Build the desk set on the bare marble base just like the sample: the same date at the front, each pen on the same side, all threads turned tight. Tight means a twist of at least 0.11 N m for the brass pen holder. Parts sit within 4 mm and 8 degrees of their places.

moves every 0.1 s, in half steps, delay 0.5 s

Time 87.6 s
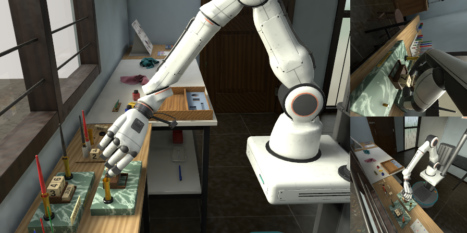C523 R448631460434575497503499400023t524536654i524597656m509562605r486557591l469556584e553502484

R512492599500512500500t500502499i501497499m500500499r500500499
R499498604500512500500t500499501i500500501m500500502r500500501
R492502602500510498500t500499500i500498500m500500501
R485502603502510498500t500504499i500495499m500500497r500501497l501501498
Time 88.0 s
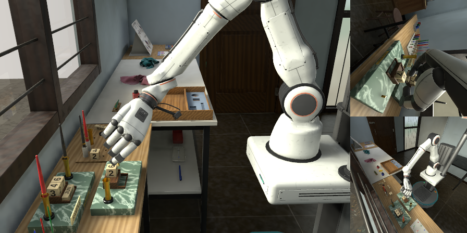C523 R451624468434575499499498400020t524538654i524595656m509561605r486557594l470556584e560499486

R480504599502510500500t500501500i500499500m499500500r500500501l501501500
R472506599500510500500i500502501r500500501
R468508599500510500500l500500502
R462508594502510500500
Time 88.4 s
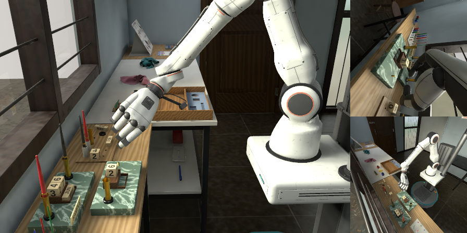C523 R453622488434575504491497400016t524540654i525593656m509562604r486557593l470555584e563499491

R458508590502510500500
R454510590502510500500
R452510590502510502500
R448512584502508502500
